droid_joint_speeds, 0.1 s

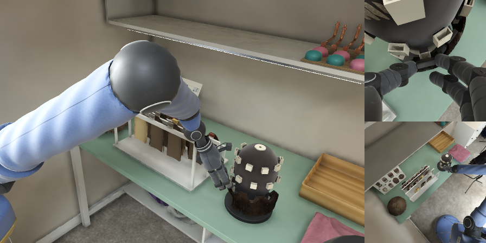R joints 22 130 -48 121 -52 -10 -80, 382 -891 155, 15 -50 -85, -99 -10 -12, 22, tips 0 -24 177, 15 23 179, -15 18 178. Torso joints 508. Base. Camera -482 -799 850, 88 9 -47, 12 -99 5

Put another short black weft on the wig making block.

[-0.02, -0.04, 0.00, -0.10, 0.02, 0.02, -0.06, 0.88, 0.000, 0.000, 0.000, 0.000, 0.000, 0.000, 0.000, 0.000, 0.000, 0.000, 0.000, 0.000, 0.00]
